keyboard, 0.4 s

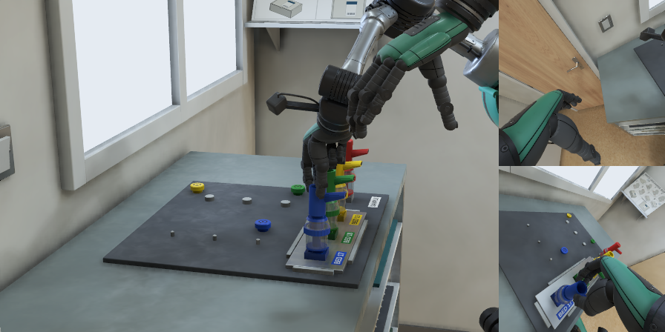R 110 407 1266, 0 100 1, -14 -1 99, 21, tips 14 29 124, 24 64 125, 5 66 124, -10 43 55, -22 42 51. L 185 217 925, 1 100 0, 99 -1 11, 96, tips 15 12 123, 21 -106 124, 4 -106 125, -13 -107 122, -28 -104 102. Base. Camera 553, 0 28 96, 100 2 0

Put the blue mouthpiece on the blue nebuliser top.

R> r2 z6 thumb -2 -17 4 index 1 11 2 middle -1 9 2
